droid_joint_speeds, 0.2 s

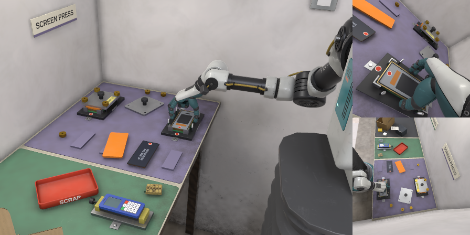R joints 3 47 87 45 -53 2, 455 -517 35, 0 0 -100, 100 -7 0, 75, tips 15 2 124, 24 92 125, 6 92 125, -10 40 66, -21 39 59. Torso joints 406. Base. Camera 255 596 687, 18 -85 -50, -97 -22 4

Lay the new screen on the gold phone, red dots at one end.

[-0.23, 0.44, 0.34, 0.51, 0.01, -0.11, 0.29, 0.000, 0.031, 0.002, 0.000, -0.016, 0.003, 0.000, -0.013, 0.000, 0.000, 0.000, 0.000, 0.000, 0.000, 0.000, 0.000, 0.000, 0.000, 0.00]
